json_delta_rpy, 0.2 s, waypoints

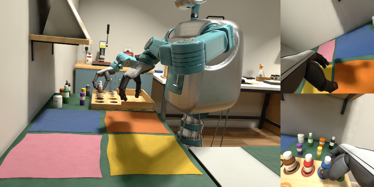R 497 -211 869, 16 45 -88, 94 -34 0, 23, tips 16 27 124, 22 65 125, 4 66 125. L 402 203 930, 0 0 -100, -82 -57 0, 60, tips 15 -10 124, 21 -85 125, 4 -84 125. Base. Camera 570 1006 1131, -24 -94 -22, -97 23 9

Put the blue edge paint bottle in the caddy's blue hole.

{"right": {"position": {"x": 0.0, "y": 0.0, "z": -5.0}, "grip": 0.09, "thumb": {"thumb_x": 0.8, "thumb_y": 12.8, "thumb_z": -3.1}, "index": {"index_x": -0.5, "index_y": -6.8, "index_z": -1.8}, "middle": {"middle_x": 0.3, "middle_y": -5.9, "middle_z": -2.0}}, "left": {"position": {"x": -0.2, "y": -0.4, "z": 0.1}, "rotation": {"roll": -0.1, "pitch": 0.3, "yaw": -0.3}, "thumb": {"thumb_x": 0.1, "thumb_y": 0.4, "thumb_z": -0.1}, "index": {"index_x": 0.0, "index_y": 0.5, "index_z": 0.0}, "middle": {"middle_x": 0.0, "middle_y": 0.2, "middle_z": 0.0}}, "base": {"forward": -0.2, "left": -0.3, "turn_left": 0.0}}
